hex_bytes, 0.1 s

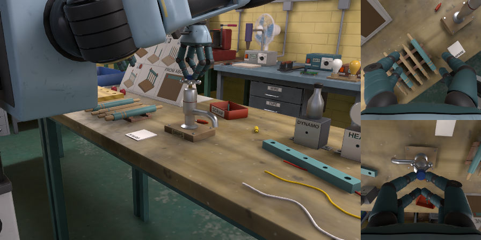R 43 137 881, 0 100 0, -72 0 69, 13, tips 18 -14 130, 19 15 131, -19 7 128, -19 -6 128. L -172 125 1020, 41 91 3, 9 0 -100, 81, tips 18 48 131, 19 -48 131, -19 -48 131, -19 48 131. Base. Camera 1174, 0 30 95, 100 -1 0

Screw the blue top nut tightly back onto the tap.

800800800800800800FFF800800800800800800800800800800800800800800800800800800469800800800800800800800800800800800800800800800
